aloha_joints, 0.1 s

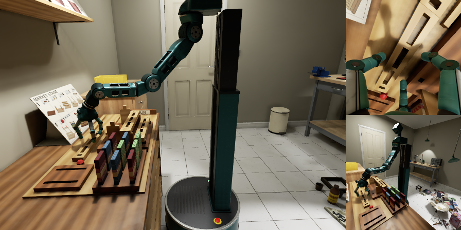R joints -28 39 56 -17 -58 -152, 596 243 62, 0 0 -100, -100 -8 0, 89, tips 0 -53 152, 46 26 152, -46 26 152. Torso joints 718. Base. Camera 132 1127 472, 5 -95 -32, -100 -4 -3
[-0.488, 0.677, 0.971, -0.305, -1.011, -2.656, 0.60, 0.000, -0.053, 0.152, 0.046, 0.026, 0.152, -0.046, 0.026, 0.152, 0.718, 0.000, 0.000, 0.000]

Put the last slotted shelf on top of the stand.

[-0.488, 0.678, 0.929, -0.313, -0.971, -2.641, 0.61, 0.000, -0.053, 0.152, 0.046, 0.026, 0.152, -0.046, 0.026, 0.152, 0.718, 0.000, 0.000, 0.000]
